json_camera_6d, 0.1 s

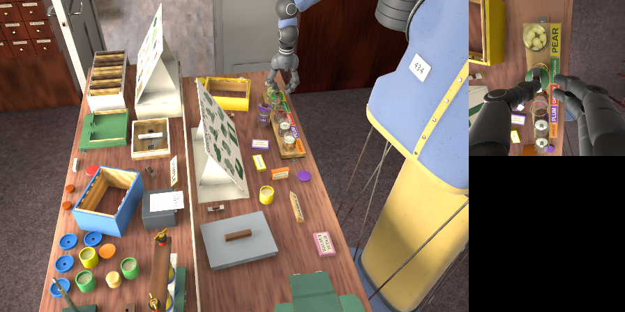R 209 -296 1738, 0 69 72, 100 -5 4, 22, tips 0 -22 176, 15 22 178, -15 22 178. Base. Camera 1956, 0 -70 -72
{"arm": {"position": [0.209, -0.296, 1.738], "rotation": [-0.059, -0.722, 0.690, 0.998, -0.045, 0.038], "gripper": 0.022, "thumb": [0.000, -0.022, 0.176], "index": [0.015, 0.022, 0.178], "middle": [-0.015, 0.022, 0.178]}, "base": [0.000, 0.000, 0.000]}

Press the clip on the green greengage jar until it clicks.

{"arm": {"position": [0.210, -0.288, 1.746], "rotation": [-0.058, -0.721, 0.690, 0.998, -0.047, 0.035], "gripper": 0.022, "thumb": [0.000, -0.023, 0.176], "index": [0.015, 0.022, 0.178], "middle": [-0.015, 0.021, 0.178]}, "base": [0.000, 0.000, 0.000]}
